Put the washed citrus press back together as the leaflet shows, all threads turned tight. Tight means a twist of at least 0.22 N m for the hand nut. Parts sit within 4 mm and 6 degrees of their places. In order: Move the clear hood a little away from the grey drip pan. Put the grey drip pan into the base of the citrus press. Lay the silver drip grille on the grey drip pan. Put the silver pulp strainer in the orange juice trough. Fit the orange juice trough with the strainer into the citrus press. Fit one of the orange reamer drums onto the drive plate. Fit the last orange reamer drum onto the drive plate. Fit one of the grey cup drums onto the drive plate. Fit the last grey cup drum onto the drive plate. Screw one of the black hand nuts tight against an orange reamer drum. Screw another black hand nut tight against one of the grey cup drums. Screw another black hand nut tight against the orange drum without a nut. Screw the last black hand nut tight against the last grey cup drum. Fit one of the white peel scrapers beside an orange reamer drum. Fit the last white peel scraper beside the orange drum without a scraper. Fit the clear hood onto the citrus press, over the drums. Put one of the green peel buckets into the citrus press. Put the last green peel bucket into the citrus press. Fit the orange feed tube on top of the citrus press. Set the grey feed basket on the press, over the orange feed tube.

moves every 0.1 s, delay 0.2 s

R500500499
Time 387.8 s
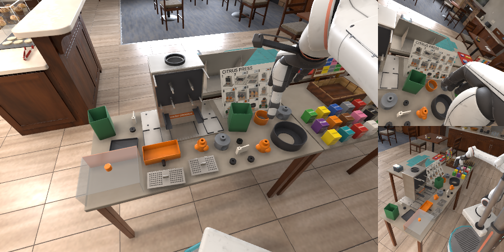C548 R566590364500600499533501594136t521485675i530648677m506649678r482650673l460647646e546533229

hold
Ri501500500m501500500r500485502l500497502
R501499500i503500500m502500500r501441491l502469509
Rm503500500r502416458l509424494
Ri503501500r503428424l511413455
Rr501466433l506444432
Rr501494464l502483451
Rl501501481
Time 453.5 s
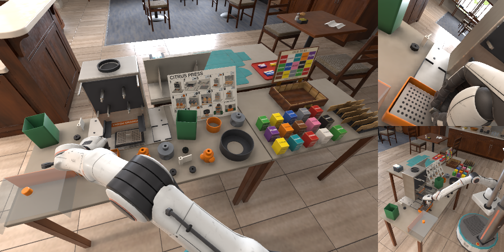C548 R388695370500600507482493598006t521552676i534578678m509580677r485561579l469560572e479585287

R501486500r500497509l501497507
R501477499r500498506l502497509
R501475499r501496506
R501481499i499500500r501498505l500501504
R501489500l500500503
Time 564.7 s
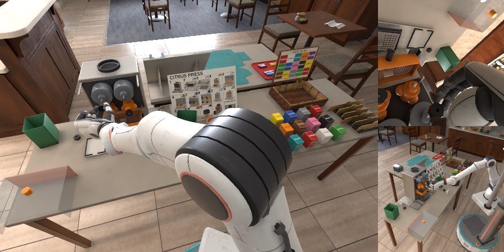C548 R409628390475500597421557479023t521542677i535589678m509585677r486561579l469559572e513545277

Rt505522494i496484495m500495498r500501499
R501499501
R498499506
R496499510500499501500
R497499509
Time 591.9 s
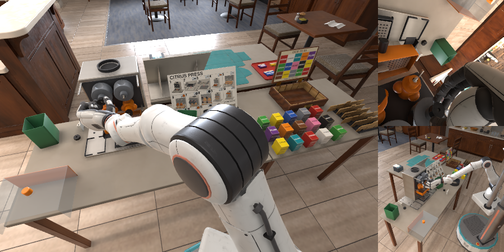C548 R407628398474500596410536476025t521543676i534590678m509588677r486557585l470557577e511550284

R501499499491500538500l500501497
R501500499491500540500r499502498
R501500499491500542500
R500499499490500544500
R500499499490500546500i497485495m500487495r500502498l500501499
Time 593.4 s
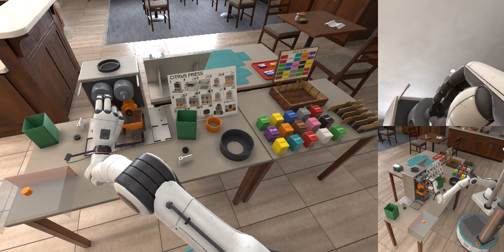C548 R407629398472499596560422517024t521542676i534589678m509587677r486561579l469560572e477593289

R501497499485501551500
R501497499485500552500
R502497499485499552500
R502497499485499552500
R502497499484499552500
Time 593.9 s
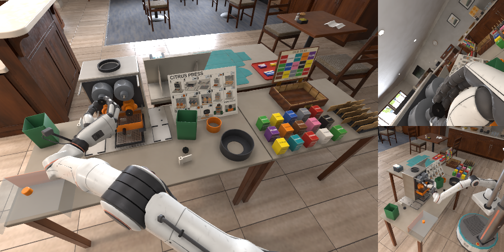C548 R407629398474498596596512526024t520542676i534589677m509587677r486561579l469560572e476586283

R501498499484499552500
R501498499485498551500
R501498499487498543500t511530490i498488496
R501498499489498533500t514530491
R500498498491498525500t518529491m499483493
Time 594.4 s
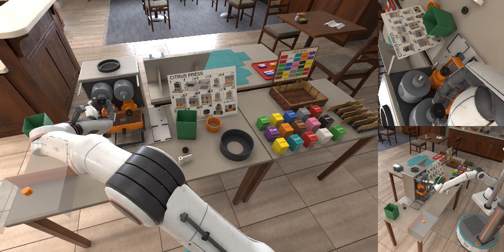C548 R407628398475498597543589513024t511543675i534586677m509590678r486561579l469560572e489565281

R501498498494498520500
R501499498496498512500t517529491i496488496
R500499498
hold
hold
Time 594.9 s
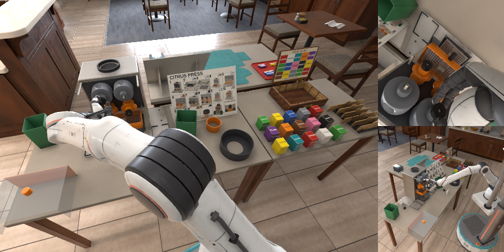C548 R407628398474500597509600503023t515544675i535586677m509591678r486561579l469560572e496558280

R499500498500499502500t509516496i498493498m499490496
R499500498500499503500t501501500i500499500m500499500
Rt500499500i500501500m500501500
R499499498499500501500t500499500i500502500m500501500
Rt500499500i499502500m500502500
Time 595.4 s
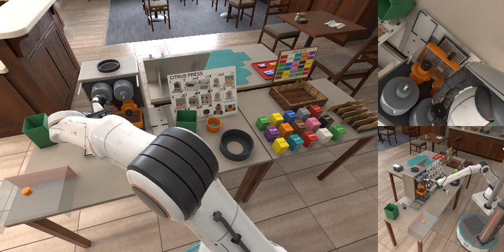C548 R407628398474499596508600503027t515542676i536588677m509592679r486561579l469560572e496558280

R501499496500499500500t500498500i499502500m500503500
R504499486t502494500i499505500m500505500r500499502l500499502
R507499476t504495500i499506500r500497509l501496505
R507498474t505497500i499505500m500502499r500499507l501497508
R506500479r500499504l502496506
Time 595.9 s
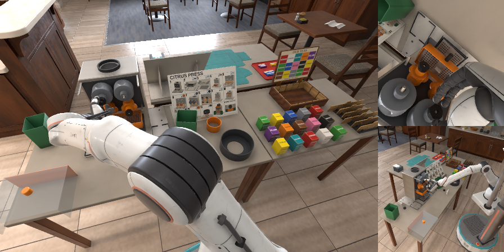C548 R408628393473500596508600503037t517537676i535594678m509597679r486559582l468558574e499554277

R504500489r500497505l501499507
Rr500498507
Rl500501504
hold
R502500499500500499500t501496500i500504500m500504500
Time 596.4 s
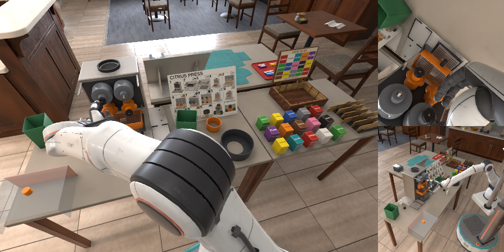C548 R410628387473500596508600503039t520536676i534597678m509597678r486557593l470555584e500552275

R510502500500497493500t501490500i500510500m500510500
R520505501500492485500t501489500i500511500m500511500
R529508502500489479500m500507500
R533510502499487475500
R537512503498484471500t500499501
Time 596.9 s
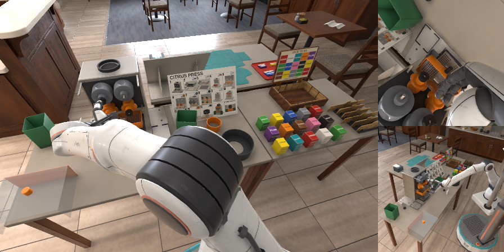C548 R418632388461508592532595505061t521526676i534608678m509608678r486557593l469556585e504549274

R542513504498482468500
R543514503497481468500
R543514503496481468500
R544514504495481469500
R545515505495480469500
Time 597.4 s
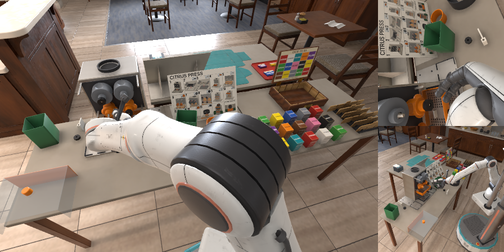C548 R437640388445537575572567520062t521525677i534608678m509608678r486557593l469556585e514544274

R545515505494479470500
R544516505493478470500
R544516505492478471500
R544517504492477471500
R543517504491476472500
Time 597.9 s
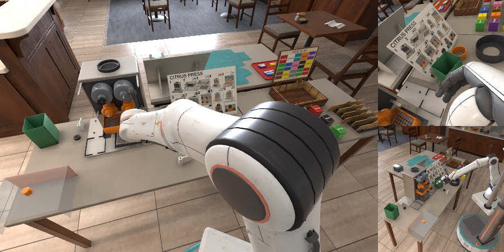C548 R461652389452575545584525549062t521525677i534608678m509608678r486557593l469556585e523541275

R542517504490476473500
R542517504490476473500
R540518504490476475500
R536518503490478479500
R530519502491482483500
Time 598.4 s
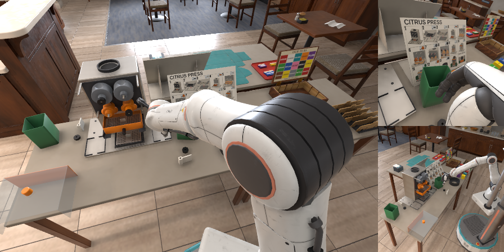C548 R486663390483598512558501581062t521525677i534608678m509608678r486557593l469556585e527542280

R520522501495488488500
R510526500498494494500
R503528499499498498500
R502530499
R501529499501500500500
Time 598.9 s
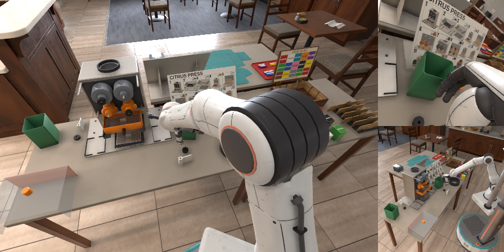C548 R496677390500600499540501591062t521525677i534608678m509608678r486557593l469556585e525546288

R500526499
R499515499
hold
R501498498
hold
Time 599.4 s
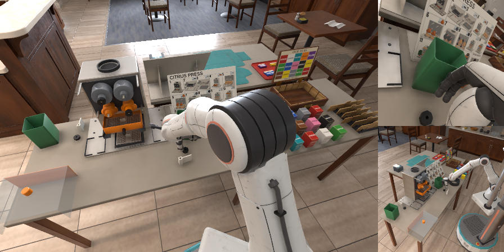C548 R496687390500600500540500592062t521525677i534608678m509608678r486557593l469556585e522550293

R501501499t500503500i500498500m500497500
R501512498t500506500i500496500m500495500
R502523497
R502526498t500505499i500496500m500495500
R501522499500500500500t500504499i500496500m500495500
